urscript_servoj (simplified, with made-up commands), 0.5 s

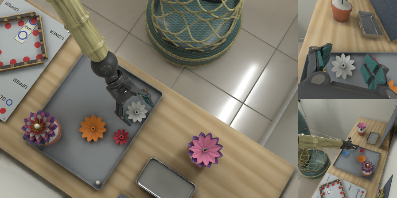R joints 128 29 28 113 -142 2 -107, 765 -59 65, 37 59 -72, 85 -52 0, 91. Torso joints 564. Camera 985 50 1382, -20 -6 -98, -32 95 0
servoj([2.2269, 0.4999, 0.4886, 1.9652, -2.4766, 0.0414, -1.8684])
rq_move(48)
set_torso([0.564])

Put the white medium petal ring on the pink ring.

servoj([2.1732, 0.5170, 0.5193, 1.9570, -2.4891, 0.0104, -1.8889])
